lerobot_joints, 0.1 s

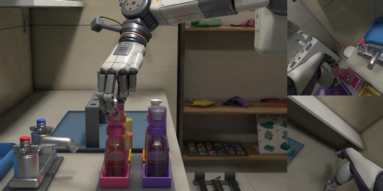R joints 83 50 -50 105 -115 100 -137, 569 -258 393, 0 0 -100, 100 0 0, 96, tips 15 -12 123, 21 106 124, 4 106 125, -13 107 122, -28 104 102. L joints 103 86 -113 104 51 -86 100, 457 586 172, 0 2 -100, -22 -98 -2, 29, tips 15 -24 124, 25 -68 125, 6 -68 125, -10 -42 56, -22 -42 51. Torso joints 718. Base. Camera 244 1483 377, 16 -97 -19, -99 -17 0
{"right_j1.pos": 83.3, "right_j2.pos": 50.4, "right_j3.pos": -49.8, "right_j4.pos": 105.5, "right_j5.pos": -114.6, "right_j6.pos": 100.0, "right_j7.pos": -136.7, "right_grip.pos": 100, "right_thumb_x.pos": 15.0, "right_thumb_y.pos": -12.0, "right_thumb_z.pos": 123.1, "right_index_x.pos": 21.1, "right_index_y.pos": 105.6, "right_index_z.pos": 124.2, "right_middle_x.pos": 4.0, "right_middle_y.pos": 106.3, "right_middle_z.pos": 125.3, "right_ring_x.pos": -12.5, "right_ring_y.pos": 106.7, "right_ring_z.pos": 121.6, "right_little_x.pos": -28.1, "right_little_y.pos": 104.4, "right_little_z.pos": 102.2, "left_j1.pos": 103.0, "left_j2.pos": 85.9, "left_j3.pos": -112.9, "left_j4.pos": 104.1, "left_j5.pos": 50.6, "left_j6.pos": -85.8, "left_j7.pos": 100.2, "left_grip.pos": 31, "left_thumb_x.pos": 15.2, "left_thumb_y.pos": -23.6, "left_thumb_z.pos": 124.2, "left_index_x.pos": 24.9, "left_index_y.pos": -68.1, "left_index_z.pos": 125.4, "left_middle_x.pos": 6.0, "left_middle_y.pos": -67.8, "left_middle_z.pos": 124.8, "left_ring_x.pos": -10.2, "left_ring_y.pos": -42.5, "left_ring_z.pos": 56.0, "left_little_x.pos": -22.0, "left_little_y.pos": -41.9, "left_little_z.pos": 51.0, "t1.pos": 717.8, "forward.pos": 0.0, "left.pos": 0.0, "turn_left.pos": 0.0}

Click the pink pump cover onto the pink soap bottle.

{"right_j1.pos": 83.3, "right_j2.pos": 50.2, "right_j3.pos": -49.9, "right_j4.pos": 105.3, "right_j5.pos": -114.6, "right_j6.pos": 100.0, "right_j7.pos": -136.7, "right_grip.pos": 100, "right_thumb_x.pos": 14.9, "right_thumb_y.pos": -12.0, "right_thumb_z.pos": 123.1, "right_index_x.pos": 21.1, "right_index_y.pos": 105.6, "right_index_z.pos": 124.2, "right_middle_x.pos": 3.9, "right_middle_y.pos": 106.3, "right_middle_z.pos": 125.3, "right_ring_x.pos": -12.6, "right_ring_y.pos": 106.7, "right_ring_z.pos": 121.6, "right_little_x.pos": -28.2, "right_little_y.pos": 104.3, "right_little_z.pos": 102.2, "left_j1.pos": 101.1, "left_j2.pos": 85.3, "left_j3.pos": -113.7, "left_j4.pos": 103.4, "left_j5.pos": 50.0, "left_j6.pos": -83.7, "left_j7.pos": 101.9, "left_grip.pos": 15, "left_thumb_x.pos": 18.6, "left_thumb_y.pos": -59.1, "left_thumb_z.pos": 111.0, "left_index_x.pos": 21.7, "left_index_y.pos": -48.9, "left_index_z.pos": 119.3, "left_middle_x.pos": 5.1, "left_middle_y.pos": -50.4, "left_middle_z.pos": 117.9, "left_ring_x.pos": -10.6, "left_ring_y.pos": -42.0, "left_ring_z.pos": 56.6, "left_little_x.pos": -21.3, "left_little_y.pos": -41.0, "left_little_z.pos": 51.7, "t1.pos": 717.8, "forward.pos": 0.0, "left.pos": -0.1, "turn_left.pos": 0.0}
